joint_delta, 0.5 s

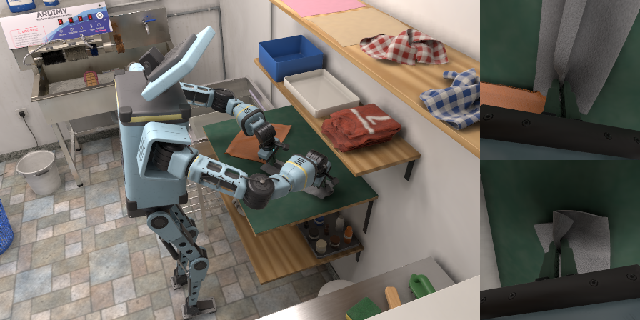R joints 77 38 -75 69 76 -59 -97, 625 -261 917, 35 24 -90, -74 -52 -43, 6. L joints 80 -2 -87 74 55 -93 20, 474 -52 919, 23 15 -96, -79 -55 -27, 4. Torso joints 509. Base. Camera -31 -1358 2092, 20 75 -64, 95 -30 -5

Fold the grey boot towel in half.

R502496492493502503499501 L496500497497497504499496 B500500500
